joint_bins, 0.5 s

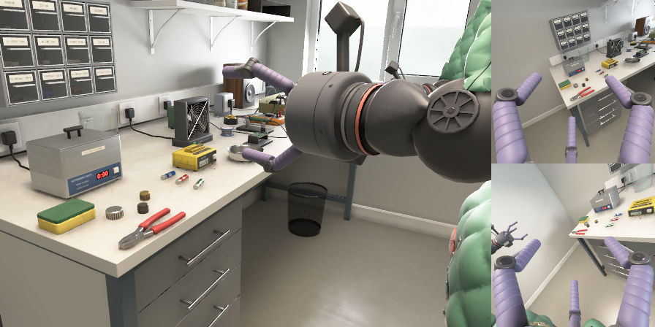R joints 36 -8 35 129 89 68 12, 409 -159 411, 66 75 -9, 75 -66 -1, 102. L joints 56 -8 19 123 92 72 42, 438 389 482, 92 -38 -7, -36 -90 25, 102. Torso joints 179. Camera 229 801 559, 45 -84 -31, -88 -48 2

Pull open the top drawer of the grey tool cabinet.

91 149 120 106 103 71 150 255 129 128 128 128 128 128 128 255 128
